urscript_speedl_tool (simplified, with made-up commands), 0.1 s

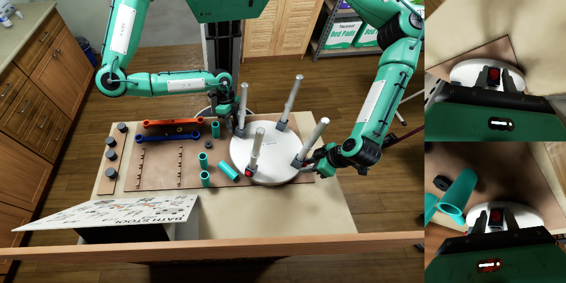R 55 703 524, 23 89 -39, 58 20 79, 40. L 309 702 336, -35 91 24, -56 0 -83, 32. Base. Camera 766, -5 84 54, 100 5 0

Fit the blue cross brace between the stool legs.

right: speedl(in_tool([0.001, -0.013, -0.045, 0.00, 0.00, 0.00]), a=5)
right: rq_move(163)
left: speedl(in_tool([-0.001, -0.005, -0.049, 0.00, 0.00, 0.00]), a=5)
left: rq_move(180)
set_base([0.000, 0.000, 0.00])
